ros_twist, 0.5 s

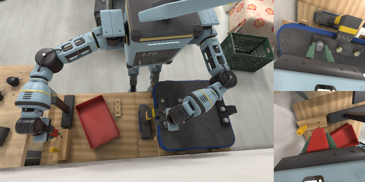R 436 -647 971, 0 0 -100, -99 10 0, 42. L 490 -10 992, 0 0 -100, -99 11 0, 27. Base. Camera 617 -271 1836, -38 14 -91, 17 98 7

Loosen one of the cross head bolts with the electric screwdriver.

right_twist: {linear: {x: -0.028, y: 0.205, z: 0.083}, angular: {x: 0.01, y: 0.00, z: 0.16}}
right_gripper: {position: 0.032}
left_twist: {linear: {x: 0.001, y: 0.000, z: 0.054}, angular: {x: 0.00, y: 0.00, z: 0.00}}
left_gripper: {position: 0.001}
cmd_vel: {linear: {x: 0.000, y: 0.000}, angular: {z: 0.000}}
